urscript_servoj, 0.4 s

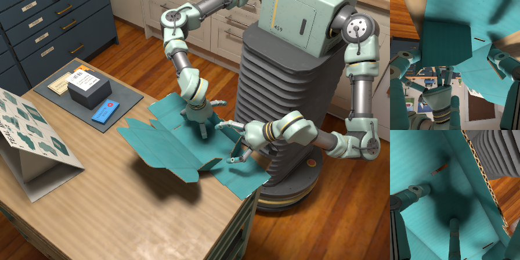R joints 84 13 -96 79 -121 113 94, 484 -54 26, -24 -9 -97, -42 91 2, 121, tips 0 -52 146, 95 55 129, -39 21 146. L joints 35 35 -29 113 -134 89 73, 506 99 82, 30 -71 -64, 67 63 -39, 116, tips 0 66 147, 57 -34 147, -57 -33 146. Torso joints 315. Base. Camera 1103 551 1031, -44 -46 -77, -71 70 -1
servoj([1.4647, 0.2354, -1.6740, 1.3765, -2.1057, 1.9651, 1.6385]) # right
rq_move(37) # right
set_thumb([0.000, -0.052, 0.146]) # right
set_index([0.095, 0.055, 0.129]) # right
set_middle([-0.039, 0.021, 0.146]) # right
servoj([0.6166, 0.6170, -0.4996, 1.9795, -2.3325, 1.5567, 1.2768]) # left
rq_move(47) # left
set_thumb([0.000, 0.066, 0.147]) # left
set_index([0.057, -0.034, 0.147]) # left
set_middle([-0.057, -0.033, 0.146]) # left
set_torso([0.315])
set_base([0.000, 0.000, 0.0000])

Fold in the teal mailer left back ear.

servoj([1.4554, 0.2204, -1.6982, 1.3474, -2.1032, 1.9779, 1.6199]) # right
rq_move(62) # right
set_index([0.070, 0.041, 0.146]) # right
set_middle([-0.043, 0.021, 0.148]) # right
servoj([0.6150, 0.6159, -0.5001, 1.9786, -2.3390, 1.5518, 1.2765]) # left
rq_move(74) # left
set_index([0.054, -0.027, 0.147]) # left
set_base([0.000, 0.000, -0.0002])
